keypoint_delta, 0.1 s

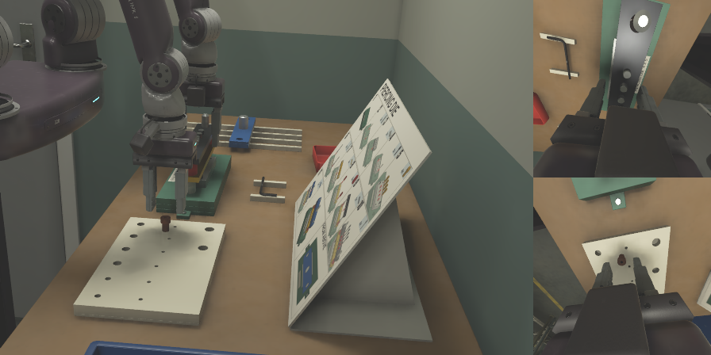R -147 412 921, 0 100 0, 100 0 -7, 40. L -119 374 1164, 0 100 0, -100 0 7, 58. Base. Camera 482, 2 36 93, 100 -5 0

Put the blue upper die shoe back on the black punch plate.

R500515500499500501499500501 L502467510501499500501499500 B500500500
